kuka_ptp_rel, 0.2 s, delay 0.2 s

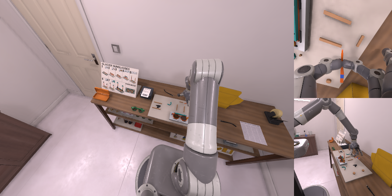R joints -12 49 -14 93 -13 45 -25, 654 -31 69, 1 -19 -98, 95 30 -5, 0, tips 0 -14 159, 30 103 172, 0 7 161, -30 104 172. Torso joints 859. Base. Camera 11 179 870, 58 18 -80, 30 -96 0

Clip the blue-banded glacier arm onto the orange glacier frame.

PTP_REL {A1 -6.62, A2 -1.16, A3 -2.68, A4 2.20, A5 -8.03, A6 3.18, A7 -6.95}
SET_index({index_x 0.0, index_y -1.2, index_z 1.0})
SET_middle({middle_x 0.0, middle_y -1.1, middle_z -1.0})
